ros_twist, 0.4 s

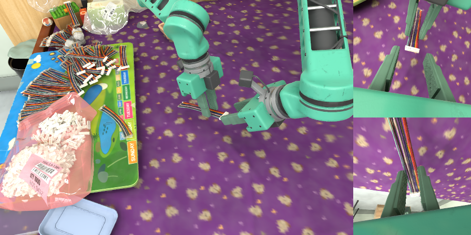R 420 -85 115, 26 22 -94, -65 76 0, 21. L 464 -49 157, -51 -43 -74, -64 77 0, 44. Camera 848 -209 643, -63 5 -78, 13 99 -4

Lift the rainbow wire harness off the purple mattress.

right_twist: {linear: {x: 0.000, y: -0.001, z: 0.000}, angular: {x: 0.00, y: 0.00, z: 0.00}}
right_gripper: {position: 0.000}
left_twist: {linear: {x: -0.035, y: -0.026, z: -0.056}, angular: {x: 0.01, y: 0.01, z: -0.02}}
left_gripper: {position: 0.044}
